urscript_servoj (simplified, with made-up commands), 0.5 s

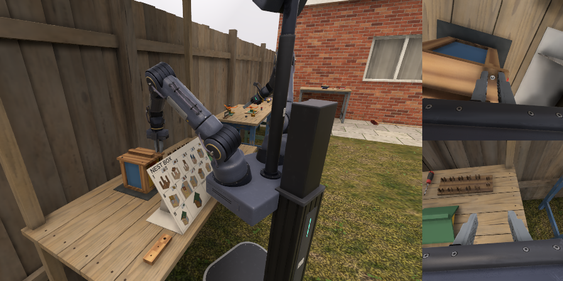R joints 1 19 -48 93 60 57 75, 516 -432 368, 70 33 -64, 43 -90 0, 50. L joints 10 41 9 87 -32 55 144, 529 255 198, 0 0 -100, -79 -61 0, 15. Torso joints 582. Base. Camera -451 668 641, 73 -59 -35, -62 -78 0
right: servoj([0.0154, 0.3345, -0.8414, 1.6266, 1.0554, 0.9949, 1.3063])
right: rq_move(139)
left: servoj([0.1776, 0.7152, 0.1594, 1.5224, -0.5642, 0.9620, 2.5100])
left: rq_move(220)
set_torso([0.582])
set_base([0.000, 0.000, 0.0000])

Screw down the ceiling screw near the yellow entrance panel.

left: servoj([0.1797, 0.7154, 0.1634, 1.5212, -0.5669, 0.9649, 2.4924])
left: rq_move(254)
